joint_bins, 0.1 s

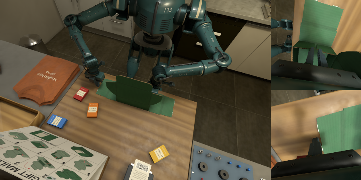R joints 62 56 -80 102 72 -80 49, 437 -273 813, 0 1 -100, 4 100 1, 0. L joints 80 30 -92 98 79 -84 -25, 453 95 869, 1 1 -100, 100 -6 1, 14. Torso joints 386. Base. Camera 906 71 1594, -54 -10 -84, -26 96 5

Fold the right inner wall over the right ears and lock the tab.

128 127 128 128 128 128 129 0 128 128 128 128 128 128 128 35 128 128 128 128
